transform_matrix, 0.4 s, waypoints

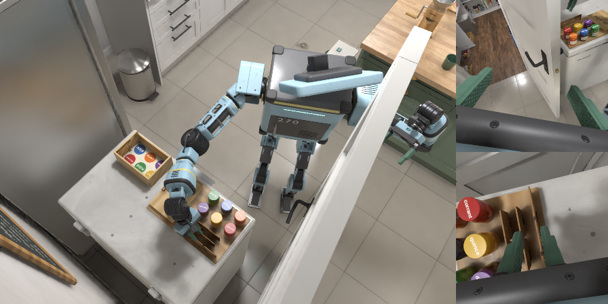R 637 -359 990, 20 40 -89, 89 -46 -1, 26. L 269 338 1285, 67 -55 -50, -74 -54 -39, 110. Base. Camera 1090 -185 2589, -48 -6 -88, -17 98 2
right matrix: 0.416 0.887 0.199 0.637 0.790 -0.461 0.404 -0.359 0.451 -0.011 -0.893 0.990; gripper: 0.026
left matrix: 0.055 -0.741 0.669 0.269 -0.634 -0.543 -0.550 0.338 0.771 -0.394 -0.500 1.285; gripper: 0.110
base: 0.000 0.000 0.000

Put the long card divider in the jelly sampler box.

right matrix: 0.430 0.879 0.207 0.637 0.787 -0.477 0.392 -0.367 0.443 -0.005 -0.897 0.904
left matrix: 0.054 -0.741 0.669 0.268 -0.634 -0.543 -0.551 0.338 0.772 -0.394 -0.499 1.285
